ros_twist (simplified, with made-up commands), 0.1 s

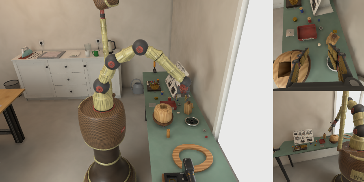R 580 362 210, -19 51 -84, 94 33 -2, 70. Base. Camera 893 -1093 1083, -40 78 -48, 90 44 -3

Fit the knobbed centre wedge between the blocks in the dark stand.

twist: {linear: {x: 0.125, y: 0.143, z: -0.028}, angular: {x: 0.37, y: 0.10, z: -0.24}}
gripper: {position: 0.070}
cmd_vel: {linear: {x: 0.000, y: 0.000}, angular: {z: 0.00}}
